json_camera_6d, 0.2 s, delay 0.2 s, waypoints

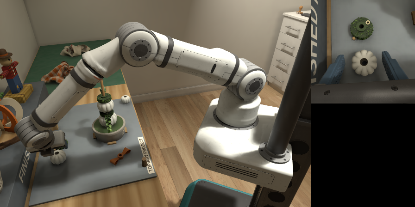R -368 162 841, -13 38 92, 97 -16 20, 65. Base. Camera 668, -2 -83 -55
{"arm": {"position": [-0.368, 0.162, 0.841], "rotation": [-0.223, -0.911, 0.346, 0.967, -0.162, 0.199], "gripper": 0.065}, "base": [0.000, 0.000, 0.000]}

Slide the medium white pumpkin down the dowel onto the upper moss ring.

{"arm": {"position": [-0.367, 0.175, 0.849], "rotation": [-0.223, -0.909, 0.353, 0.966, -0.158, 0.204], "gripper": 0.065}, "base": [0.000, 0.000, 0.000]}
